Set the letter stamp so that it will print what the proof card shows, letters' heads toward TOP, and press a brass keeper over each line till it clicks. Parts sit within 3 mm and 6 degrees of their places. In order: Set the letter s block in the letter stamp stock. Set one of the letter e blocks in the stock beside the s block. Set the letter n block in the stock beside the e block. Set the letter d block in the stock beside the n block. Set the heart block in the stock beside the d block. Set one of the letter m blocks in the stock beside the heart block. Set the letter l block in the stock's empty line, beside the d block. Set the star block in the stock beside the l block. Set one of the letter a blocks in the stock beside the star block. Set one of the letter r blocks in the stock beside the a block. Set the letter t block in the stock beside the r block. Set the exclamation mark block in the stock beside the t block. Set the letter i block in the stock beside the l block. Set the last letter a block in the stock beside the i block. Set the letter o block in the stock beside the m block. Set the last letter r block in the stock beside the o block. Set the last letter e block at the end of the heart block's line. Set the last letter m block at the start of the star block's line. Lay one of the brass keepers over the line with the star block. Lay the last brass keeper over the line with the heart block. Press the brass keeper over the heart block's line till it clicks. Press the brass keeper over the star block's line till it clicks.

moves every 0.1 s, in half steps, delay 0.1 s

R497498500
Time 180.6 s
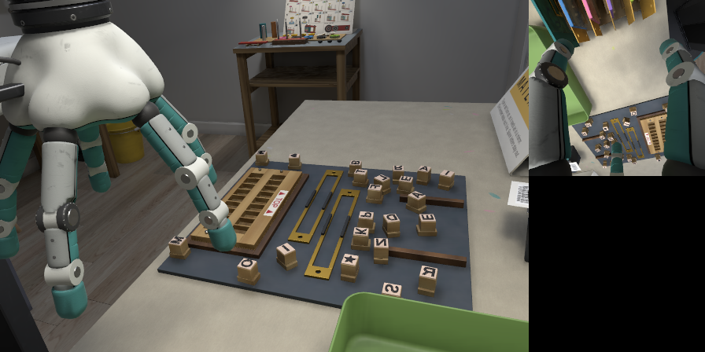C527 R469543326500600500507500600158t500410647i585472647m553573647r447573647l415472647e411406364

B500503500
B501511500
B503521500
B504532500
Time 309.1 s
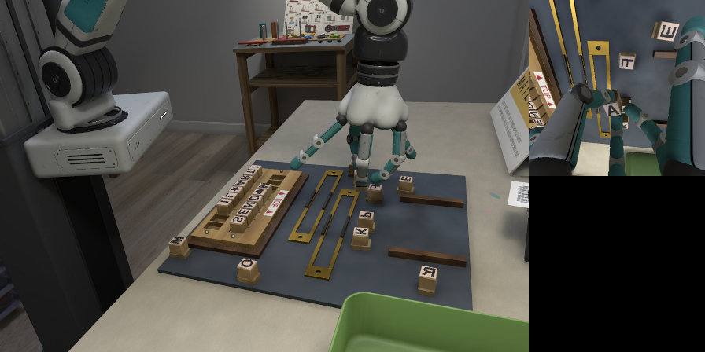C527 R532580408489599499518501402022t500481646i606465635m511515646r488515647l391464632e458473445

R390498492499594508500
R390498492500594507500
R391498491502594509500
R390498492503594508500
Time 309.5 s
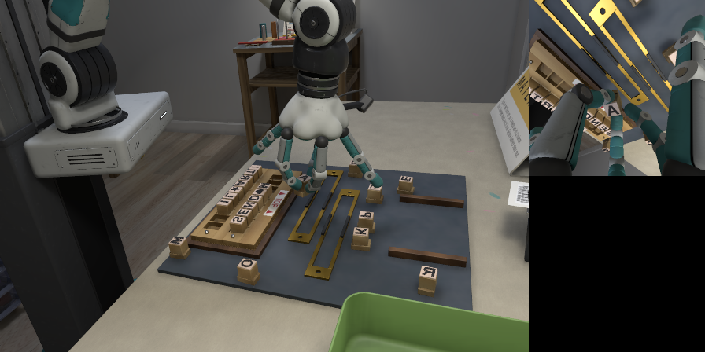C527 R509580407486599508449499414022t500481646i606465635m511515646r488515647l391464632e445464445

R390500492505594506500
R390500492505594506500
R400502492505586506500
R414504494505574504500
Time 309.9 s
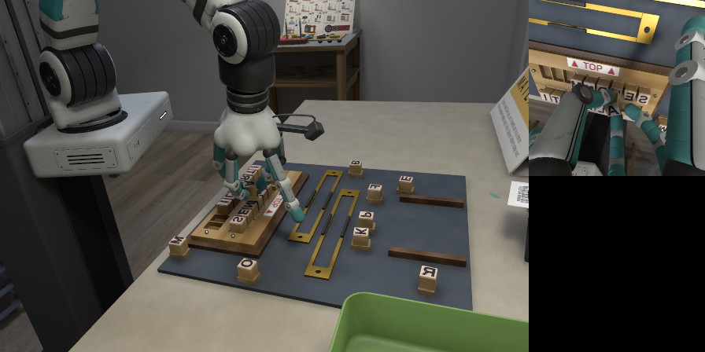C527 R485581406491598520405498468022t500481646i606465635m511515646r488515647l391464632e430458445

R435506496504554502500
R454508499502536503500
R477506499501518502500
hold
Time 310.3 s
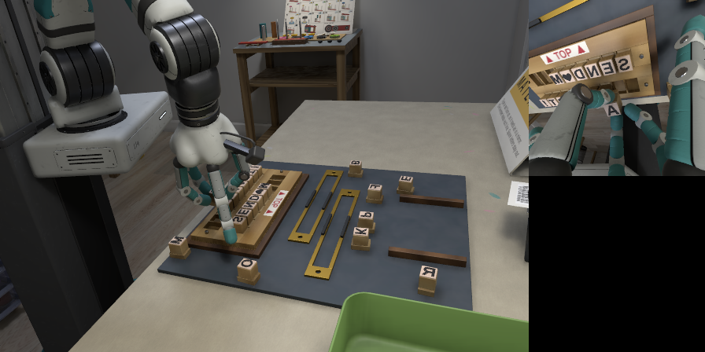C527 R473582406498597524400497505022t500481646i606465635m511515646r488515647l391464632e422455447

hold
hold
R497512500500498500500
R496524498500496500500
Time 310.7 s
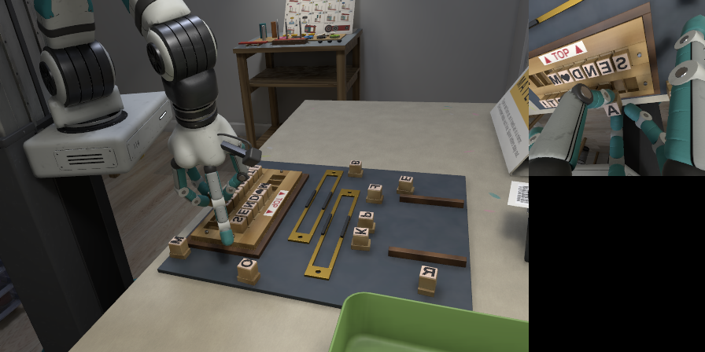C527 R473583405498597524400497505022t500481646i606465635m511515646r488515647l391464632e422455447

R498526497
R499520498
R500514500
R500508500
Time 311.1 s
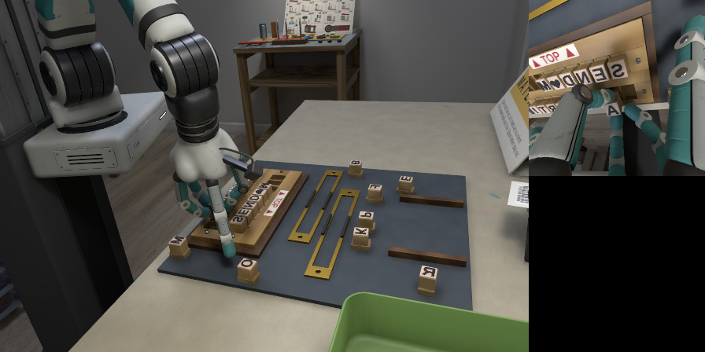C527 R472588405498597524400497504022t500481646i606465635m511515646r488515647l391464632e424456444

R500504497
R499502496
R499502498493500498500
R498504507484500495500
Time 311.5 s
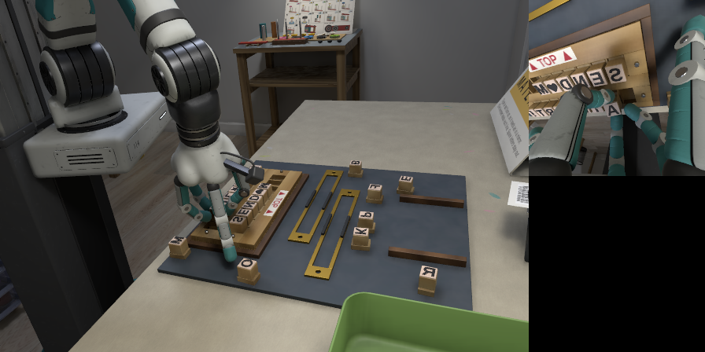C527 R473589404498597524400497504022t500482646i606465635m511515646r488515647l391464632e425457443

R497506512478500494500r502499499
R497508512475500493500i504499497r501499499
Rt500501500i501500499r500499500
Rt500499500i500500501r499500500
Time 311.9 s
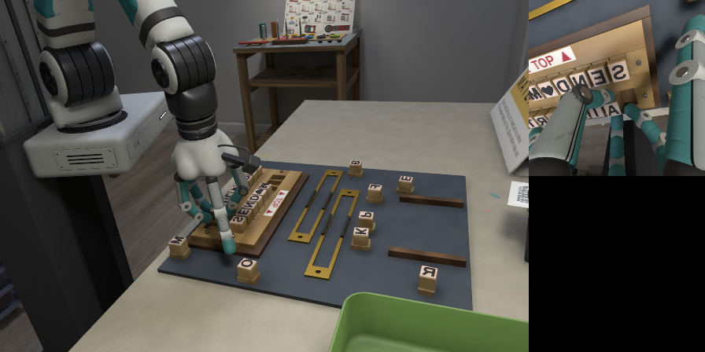C527 R472591406502600508400502504021t500481646i607465635m511515646r489516646l391464632e422455449

Rm501501500
Rt500499500i501500499r499501500
Rt500498500m501502500
Rm501501500r499501500
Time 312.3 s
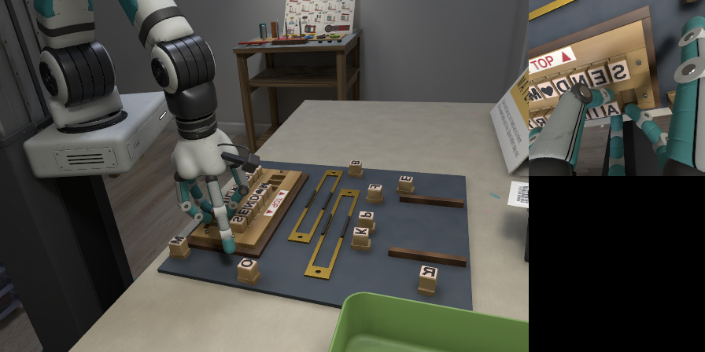C527 R472591406502600508400502504024t500480646i606466635m512515646r488516647l391464632e421454450

Ri503499498m501501500r499501500l498500499
Ri505498496m501501500l498499498
Ri505498496l498499498
Ri503499497m500501501l498499498
Ri502499498l497499497
R498492501
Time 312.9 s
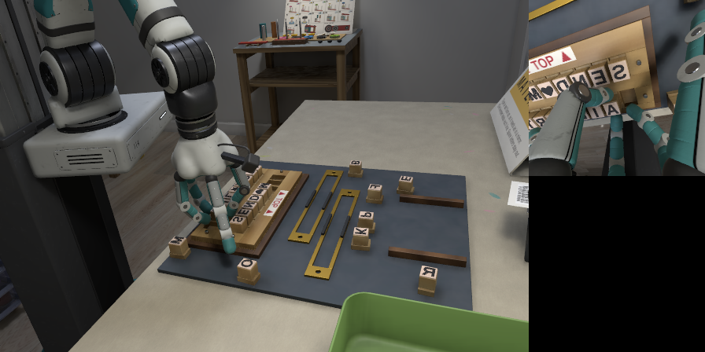C527 R472591406502600508400502504027t500479646i611464631m513517646r487517647l389464631e421454450

R497484500t500499500
R497476500
R500470497498500501500l497499497
R505472486
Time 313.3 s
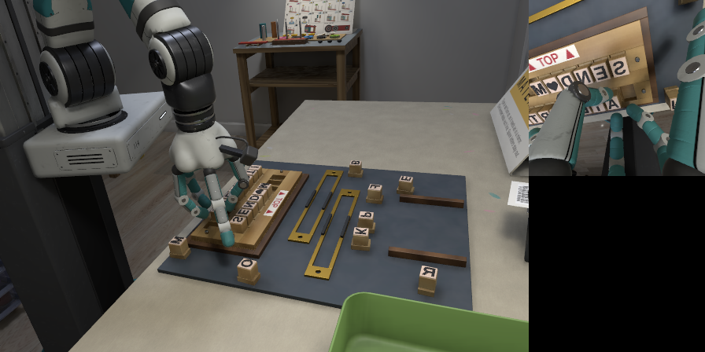C527 R472587406502600508400502504028t500478646i612463629m513518647r487517647l389464631e419454451

R511482472500502500500
R522490449500504500500l498500498
R530494430500506500500
R537496415499508498500
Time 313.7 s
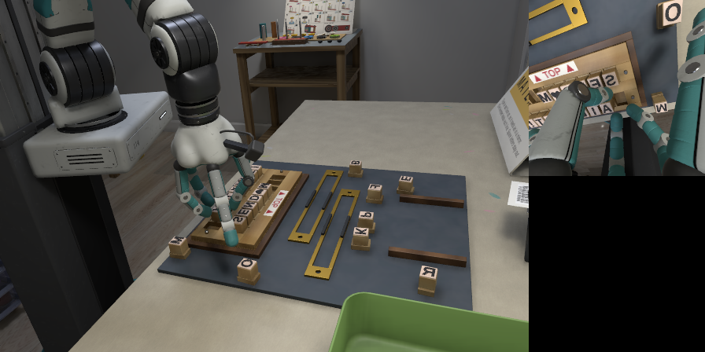C527 R476584398502600507400502506028t500478646i612463629m513518647r487517647l388464630e420454450

R539500409499508498500
R537504413499508498500l497499497
R533506423497506500500
R523510443497504500500
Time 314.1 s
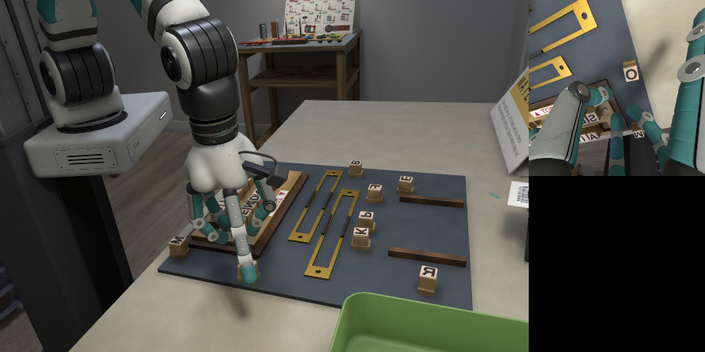C527 R484584379503600507401502512028t500478646i612463629m513518647r487517647l389464631e428460438

R515510464
R507506482499502498500
hold
hold
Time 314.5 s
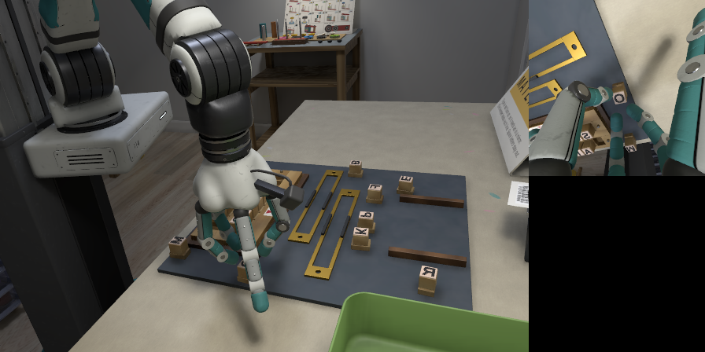C527 R487586372503600507401502513028t500478646i612463629m513518647r487517647l388464630e433464431

hold
hold
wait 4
R492506496
R488516491
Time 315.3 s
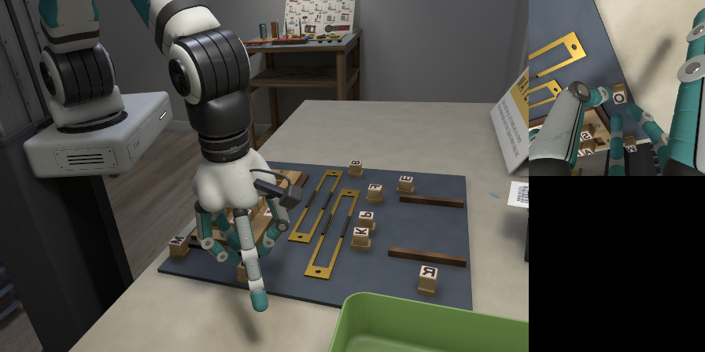C527 R487586372504600506401503513028t500478646i612463629m513518647r487517647l388464630e433464431

R491522492
R498524497
R498520501
R500514503t500501500m498498500r501499500l499499499
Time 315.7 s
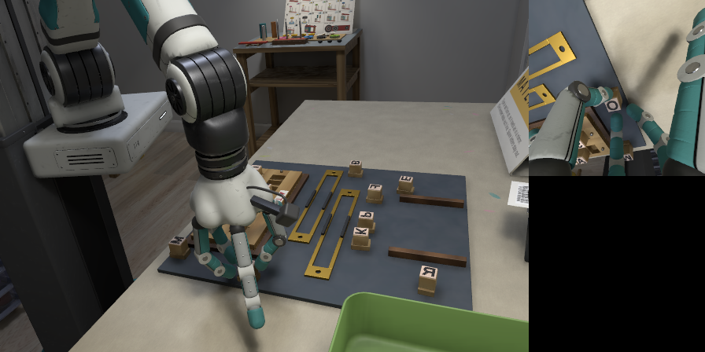C527 R486591370504600506401503513028t500478646i612463629m513518647r487517647l388464630e434465429

R498508501t500505500m497496500r503496500
hold
R498500501t500501499m499498499r501499499l499500499
Rt500500499m499499499r501499499l501501501
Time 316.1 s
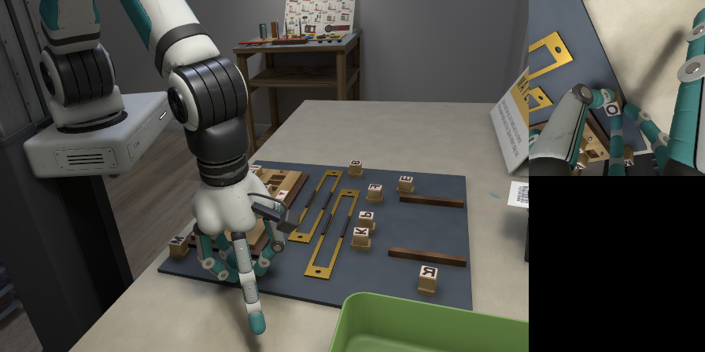C527 R486593370504600506401503513021t500481647i612463629m510514647r489515647l388463629e434466428

Ri499501501
Rt500502500m499499500
Ri499501501l499500499
Ri498501502
R498496501i497500502r501498500l499499499
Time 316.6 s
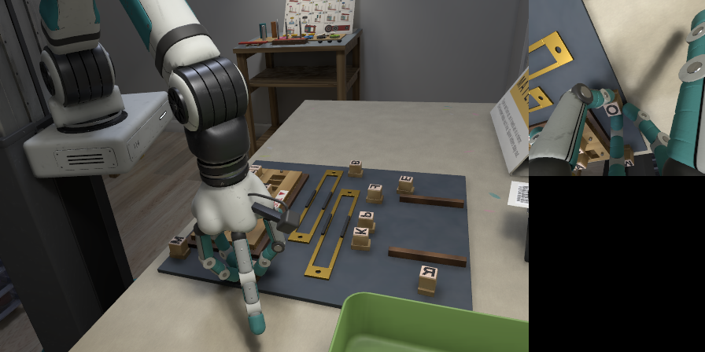C527 R486593370504600506401503513020t500481646i611464631m509513646r489515647l391465633e434466428

R498490501
R498482501i499500501r501498499
R498470501
R498458501500498500500
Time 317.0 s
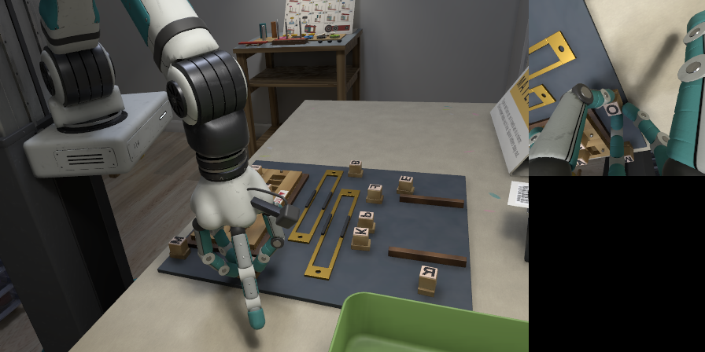C527 R486591370504600506401503513020t500481647i609464632m509513646r489515647l390464632e434466429

R500456510500486500500i501500499
R503460520502468499500
R505470536502446499500
R507480550503428498500i499500500
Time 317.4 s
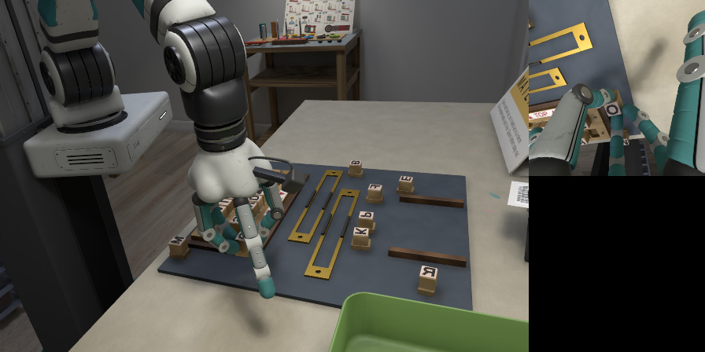C527 R486582373503600507400503497020t500481647i610464632m509513646r489515647l390464632e431463433

R508488561505412496500
R509494566506402498500
R511498569507398500500
R511498569507396500500
